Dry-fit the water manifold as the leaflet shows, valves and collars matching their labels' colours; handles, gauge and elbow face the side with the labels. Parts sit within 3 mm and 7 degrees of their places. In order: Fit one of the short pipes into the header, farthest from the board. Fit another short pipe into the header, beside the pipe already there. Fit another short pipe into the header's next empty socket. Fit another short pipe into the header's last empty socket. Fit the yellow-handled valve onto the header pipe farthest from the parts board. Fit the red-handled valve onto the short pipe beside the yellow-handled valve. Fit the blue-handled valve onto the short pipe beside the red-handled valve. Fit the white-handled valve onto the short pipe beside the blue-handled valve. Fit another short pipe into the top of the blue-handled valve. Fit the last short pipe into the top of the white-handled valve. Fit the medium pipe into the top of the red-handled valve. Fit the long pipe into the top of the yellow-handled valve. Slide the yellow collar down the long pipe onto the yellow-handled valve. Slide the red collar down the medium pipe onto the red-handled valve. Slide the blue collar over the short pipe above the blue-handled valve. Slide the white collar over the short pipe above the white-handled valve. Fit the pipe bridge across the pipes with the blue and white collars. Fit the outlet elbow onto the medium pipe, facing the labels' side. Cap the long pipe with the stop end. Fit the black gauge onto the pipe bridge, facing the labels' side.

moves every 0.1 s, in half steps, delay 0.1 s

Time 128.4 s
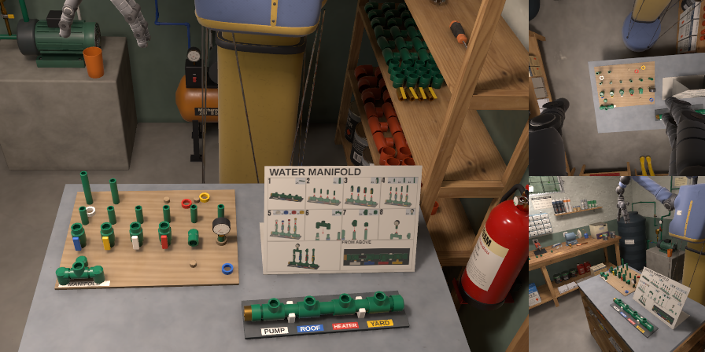C544 R419672543500600500600500493152t500408677i515590678m485590678e351561626

B502513500
B505527500
B508540500
B509549500
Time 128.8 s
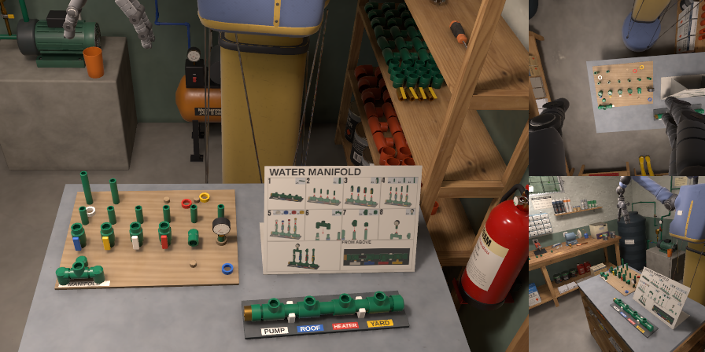C544 R424673542501600500600499493152t500408677i515590678m485590678e358561623

B510553500
B510553500
B508547500
B507537500
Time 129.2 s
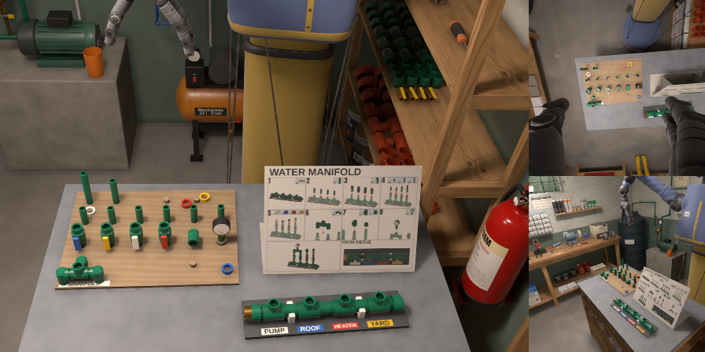C544 R449672535500600501600500493152t500408677i515590678m485590678e380561618

B504523500
hold
hold
hold
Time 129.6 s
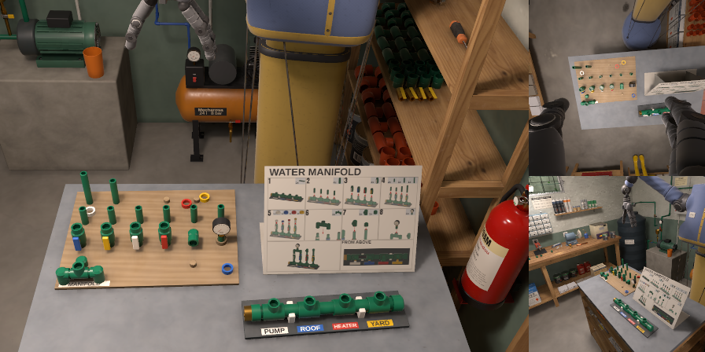C544 R458672533500600500600500493152t500408677i515590678m485590678e389562617

hold
hold
hold
hold
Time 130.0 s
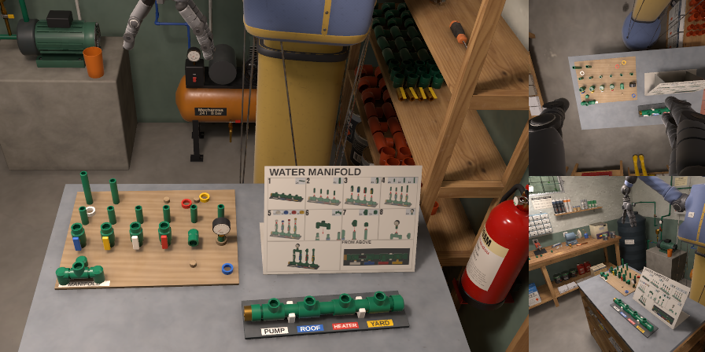C544 R457672533500600500600500493152t500408677i515590678m485590678e390561615

hold
hold
hold
hold
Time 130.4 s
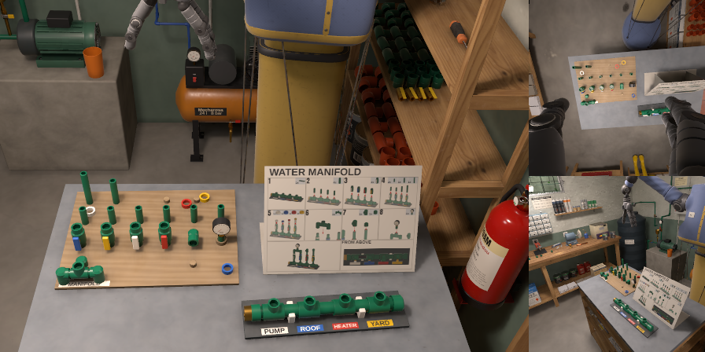C544 R458672533500600500600500493152t500408677i515590678m485590678e389562616

hold
R504496502
R499496503500502500500
R493496504
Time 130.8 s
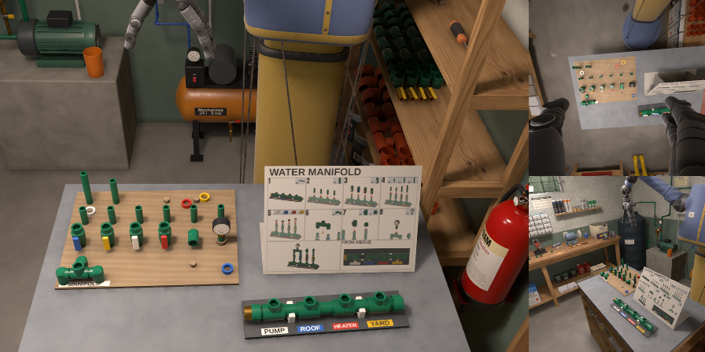C544 R458672533500600500600500493152t500408677i515590678m485590678e390561616

R492496506499502498500
R492496506499504498500
R490494507499504498500e492504513
R489494505499504498500e491502516
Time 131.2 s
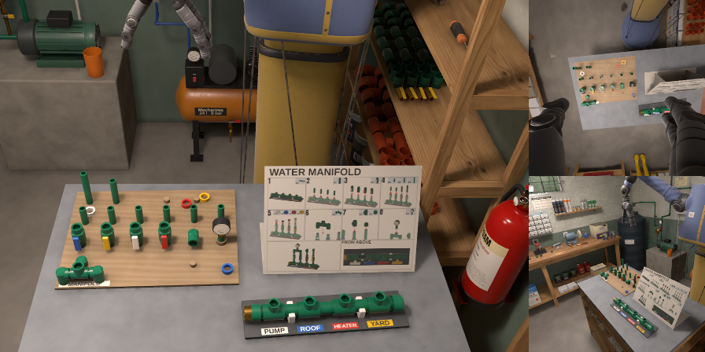C544 R455672533501600500600499490152t500408677i515590678m485590678e387563618

R487494506499506498500e487508516
R483494507499506498500e483510518
R480494509499506498500e481512522
R478496510501506497500e482510524
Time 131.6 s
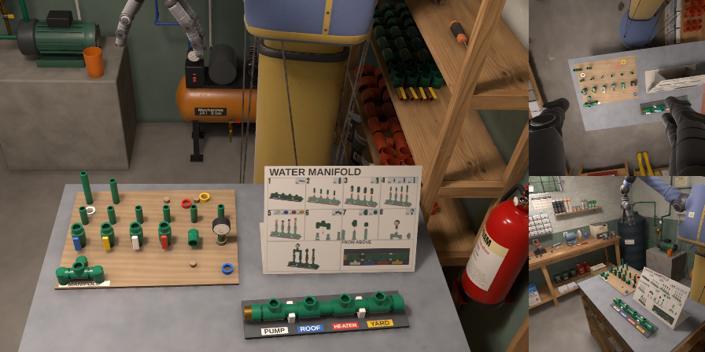C544 R452671534503600499599497486152t500408677i515590678m485590678e385563622

R478496510499508496500e481512525
R478494510498508497500e479514526
R476496511499508496500e480516528
R476496511499508496500e478518529
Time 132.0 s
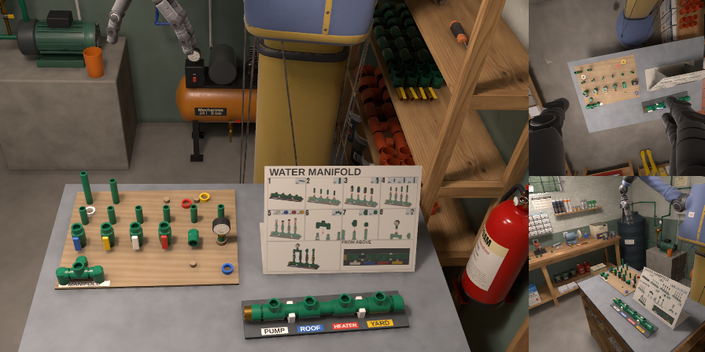C544 R446671536506600499598494481152t500408677i515590678m485590678e381565628

R473496511499510496500e475518531
R473498513499510496500e476518533
R471500515498510494500e476522536
R471500515498510494500e474524537
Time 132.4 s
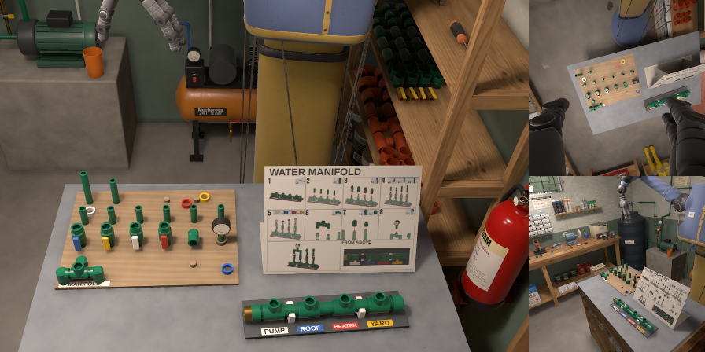C544 R439671538510599498596490474152t500408677i515590678m485590678e377568635

R472500516500510493500e474526537
R472502516500510493500e474528537
R471504517500510493500e474530537
R471506517499510491500e474534537
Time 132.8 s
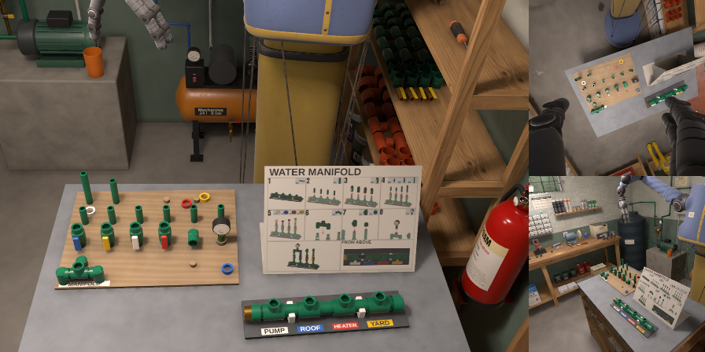C544 R432672541516599496593484467152t500408677i515590678m485590678e371573643

R473508518499512491500e473536539
R476508518501512490500e474538537
R476510518501510490500e474540537
R478514517499510488500e474544537
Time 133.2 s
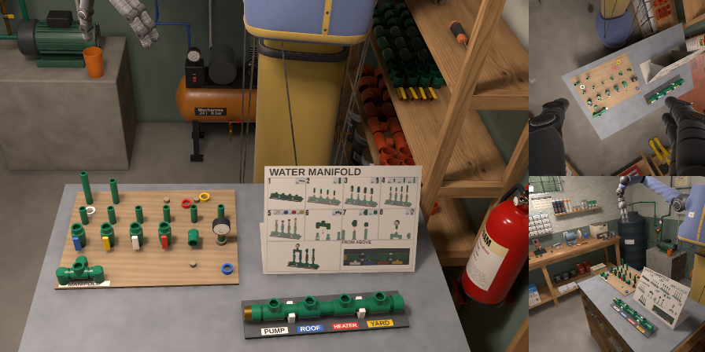C544 R426674544523597494588477459152t500408677i515590678m485590678e366580652

R481514518499510488500e474546537
R482516517499510488500e475550534
R485518517501510487500e476552533
R487522516501510487500e477556530
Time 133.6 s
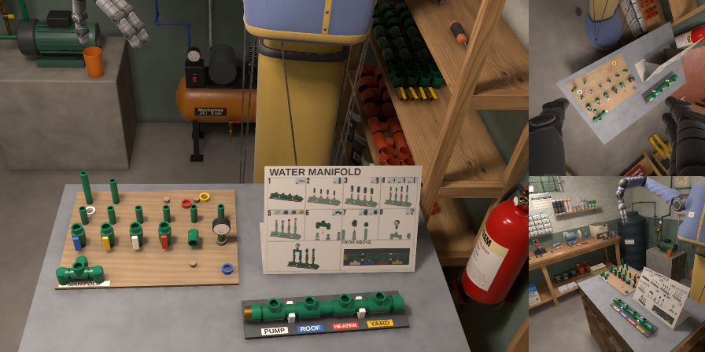C544 R421678547531595492582468452152t500408677i515590678m485590678e360590660

R490524514500508486500e477558530
R494524513500508486500e479560526
R498526511502508484500e480564523
R502528511502508484500e480568521
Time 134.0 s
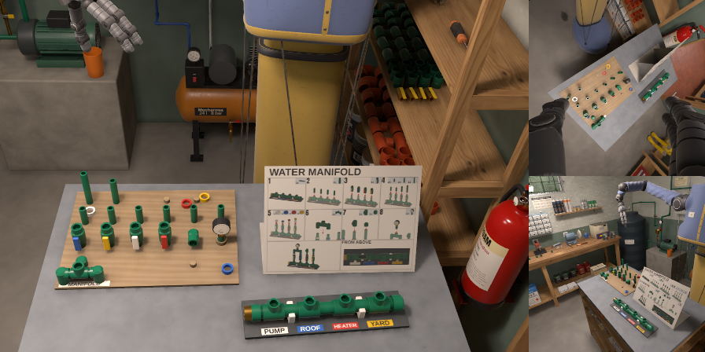C544 R418684550541590490575460447152t500408677i515590678m485590678e355602667

R506528508501506483500e482568519
R510530508501504483500e484568516
R515532504501504483500e487570509
R520532501502504482500
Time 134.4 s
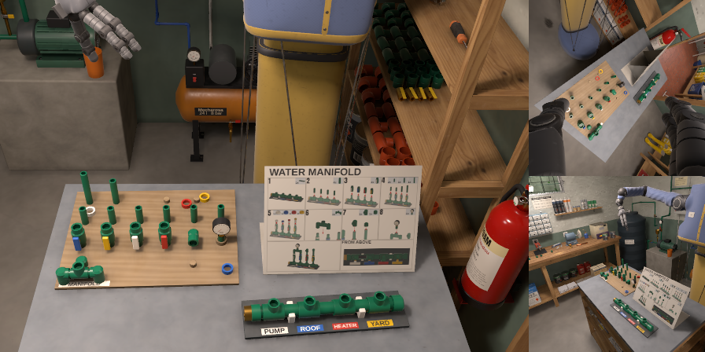C544 R419690551553584488566451443152t500408677i515590678m485590678e351616671

R524532500502504482500
R529532497502502482500
R534530494501500483500
R539530493502500482500e496562491
